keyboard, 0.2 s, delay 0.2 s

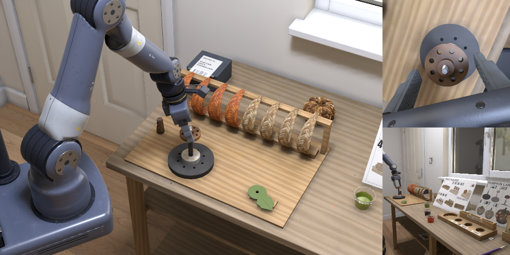R -31 1225 1321, 26 97 2, 9 -1 -100, 76. Base. Camera 2115, -1 68 73, 100 2 0

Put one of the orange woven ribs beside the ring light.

> d10 r18 w25 k1 q11 j3 x9
